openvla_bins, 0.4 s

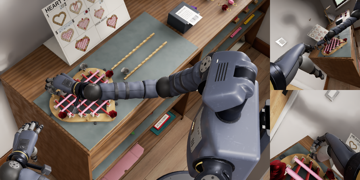R -357 1 1851, -54 24 81, -72 -64 -28, 23, tips 15 28 124, 23 66 126, 6 65 125, -10 43 56, -21 41 51. L -345 186 1508, 3 18 98, -10 98 -18, 96, tips 15 12 123, 21 -106 124, 4 -106 125, -13 -107 122, -28 -104 102. Camera 1621, 5 -56 -83

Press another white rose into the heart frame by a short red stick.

127 131 129 128 128 128 21 128 128 128 128 128 128 128 128 128 128 128 128 128 128 128 128 128 128 128 128 128 255 128 128 128 128 128 128 128 128 128 128 128 128 128 128 128
